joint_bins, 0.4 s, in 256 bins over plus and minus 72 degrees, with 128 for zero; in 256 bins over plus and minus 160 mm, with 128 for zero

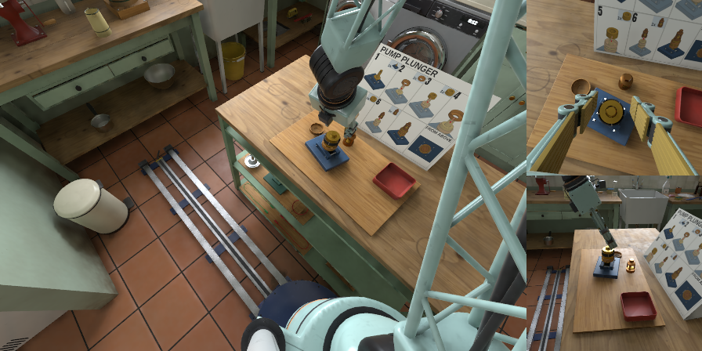R joints -29 31 136 -104 22 -29, 634 199 985, 44 -17 -88, -35 -94 0, 65. Torso joints 166. Camera 42 235 1578, 46 19 -87, 38 -93 0

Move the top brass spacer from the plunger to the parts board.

126 129 129 126 130 132 94 128
